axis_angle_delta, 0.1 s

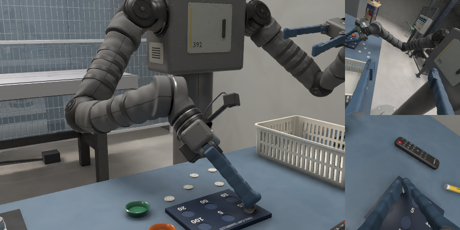R 660 -302 31, 71 28 -65, 63 -67 41, 1. L 373 128 290, -24 -95 -21, -93 17 32, 124. Camera 1084 -700 319, -85 48 -23, 49 87 0

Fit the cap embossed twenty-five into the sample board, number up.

right position: 0.0 0.0 0.1; gripper: 1.6
